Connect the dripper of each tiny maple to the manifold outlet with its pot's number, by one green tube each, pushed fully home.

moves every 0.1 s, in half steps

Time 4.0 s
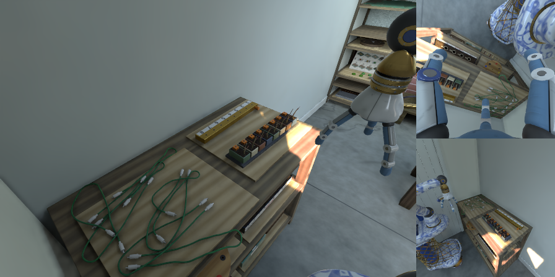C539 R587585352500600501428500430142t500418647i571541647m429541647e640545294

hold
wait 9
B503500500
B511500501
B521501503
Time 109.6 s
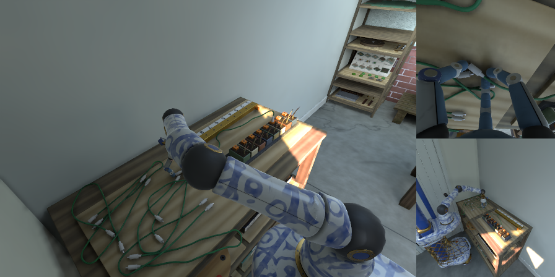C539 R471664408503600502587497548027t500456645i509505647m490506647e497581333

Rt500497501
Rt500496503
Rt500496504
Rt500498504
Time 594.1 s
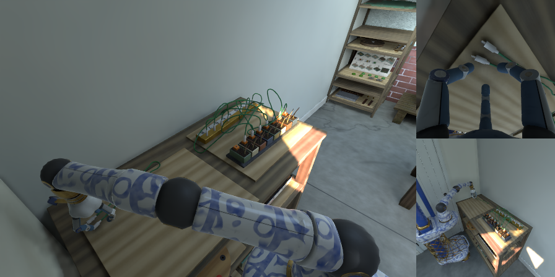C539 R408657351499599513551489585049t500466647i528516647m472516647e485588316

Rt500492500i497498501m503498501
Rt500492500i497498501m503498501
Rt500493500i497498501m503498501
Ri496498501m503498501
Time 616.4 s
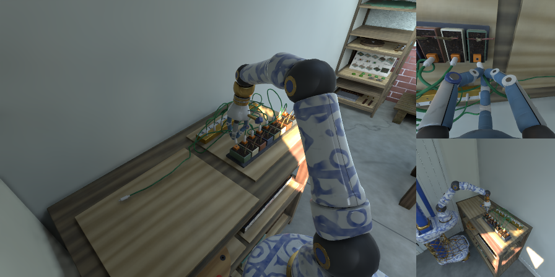C539 R523637430487599496405486472001t500487647i505503648m494502649e552548359

R506520499
R504520500
R500512502
R496508502
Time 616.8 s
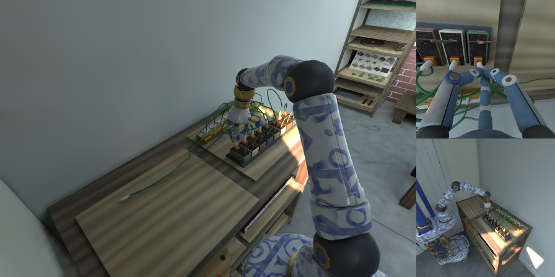C539 R523641430487599496405486472001t500487647i505503648m494502649e552549360

R496506502
R498506502e490504501
R498508502500500498500
R502510504503500492500t500507497
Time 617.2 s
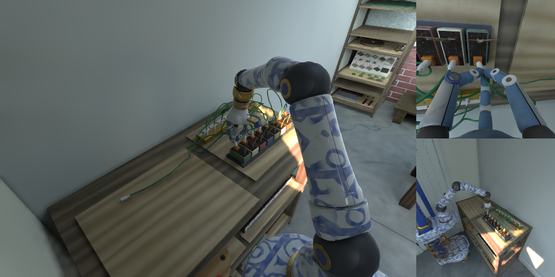C539 R523642431488599496405487472001t500487647i505503648m494503649e550550360

R508514503505500488500
R512514501505500484500i490494494m513494493
R514514503505500484500t500508497i489493493m514492492
R510514503503500488500i488493492m514491491
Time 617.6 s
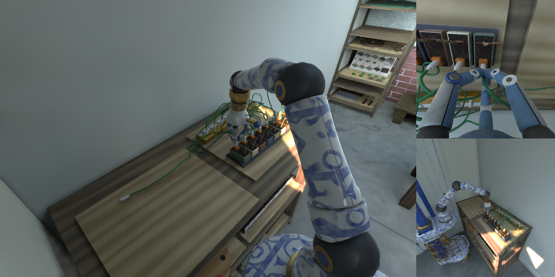C539 R525643432498600500404498471000t500488646i505503647m495504649e547550359

R506514501t500509496i487492492m515490490
R504512500500500496500t500510496i486491491m516489490
Rt500510495i485490490m517488488
Rt500511495i484490489
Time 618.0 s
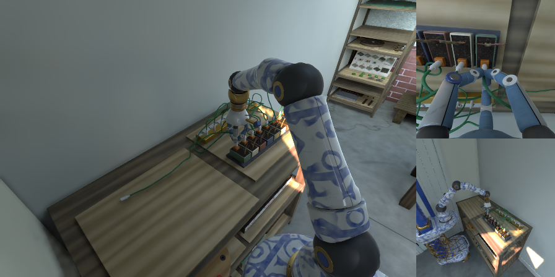C539 R525643432500600501404500471000t500488646i505503647m496505648e546550359

hold
hold
hold
hold
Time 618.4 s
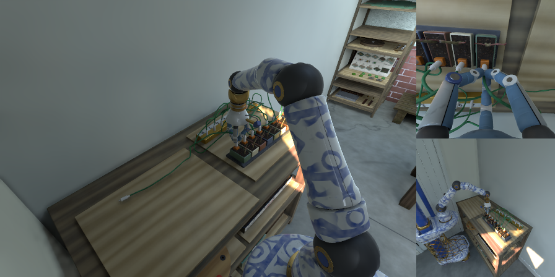C539 R525643432500600501404500471000t500488646i505503647m496505648e546550359

hold
hold
hold
R502516500
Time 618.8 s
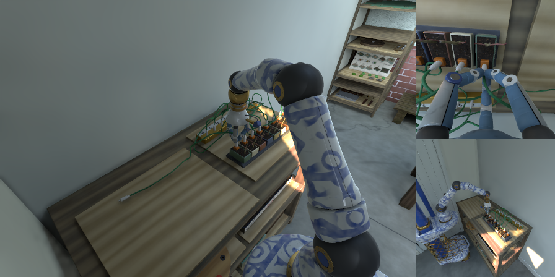C539 R525643432500600501404500471000t500488646i505503647m496505648e546550359

R502522500
R502526500
R502530500
R502534500
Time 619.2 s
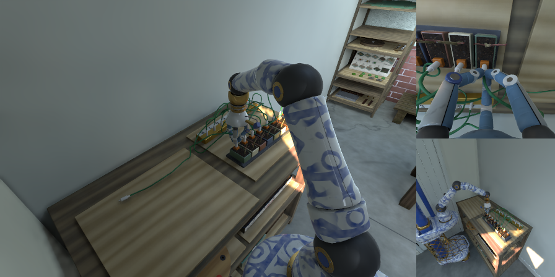C539 R525645432500600501404500471000t500489646i505504647m496505648e546550359

R502530500
R502528500m517487488
hold
R502528502
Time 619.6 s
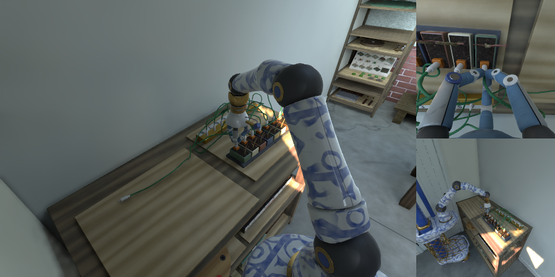C539 R525645431500600501404500471000t500489646i505504647m496506648e546550359

hold
hold
R500512500
R500498500
R500496500
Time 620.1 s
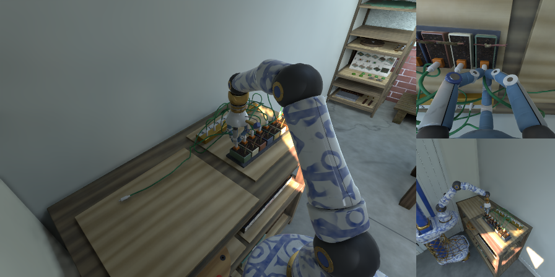C539 R525644431500600500404500471000t500489646i505504647m496506648e546550359

R502494500
hold
Rt500507497i488492493m513489491
hold
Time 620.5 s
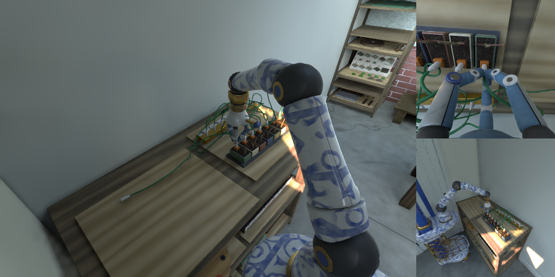C539 R525643431500600500404500471000t500488646i505504648m496506649e546550359

hold
hold
R500502500t500505497i491494493m510491492
R500504500t500495499i504502498m496499497
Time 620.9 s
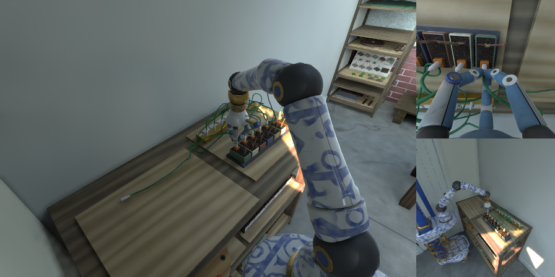C539 R525644431500600500404500471001t500488646i505503647m496505648e546550359

Rt500484500i518510499m481508498
Rt500481501i523513500m476511499
R500496500t500485501m479511500
R500488500t500493500m489506500
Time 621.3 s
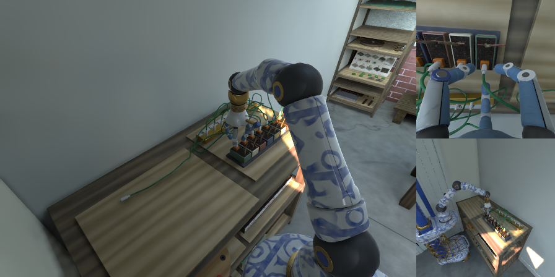C539 R525643431500600500404500471044t500469647i526515647m474515646e546550359

R500470500
R500448500
R498418498500502500500
R492398495500508500500
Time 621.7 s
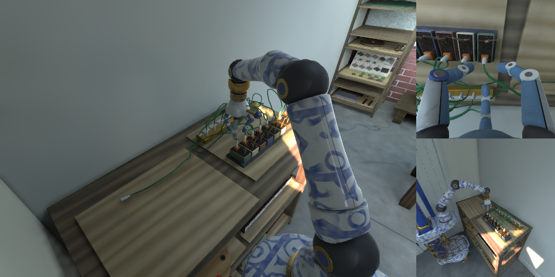C539 R525630431500600500404500473049t500467646i528516647m472516647e547547356

R468402483500526500500
R445422469500544500500
R426454460502558498500
R418478457502564498500
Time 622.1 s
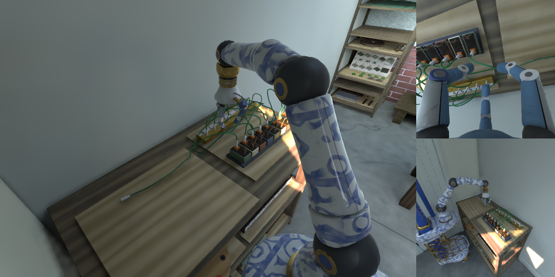C539 R513616425502600501400501506049t500467646i528516647m472516647e544543349

R414494455502568500500
R416500455502570500500
R416500453502568500500
R414500453502568500500
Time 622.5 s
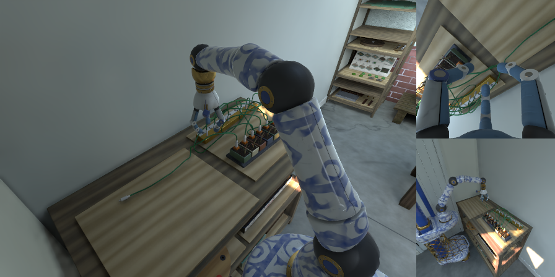C539 R495615415503600502415501553049t500467646i528516647m472516647e535543344

R416504455504568500500
R418508455504570500500
R416514455504570502500
R416524455504568502500
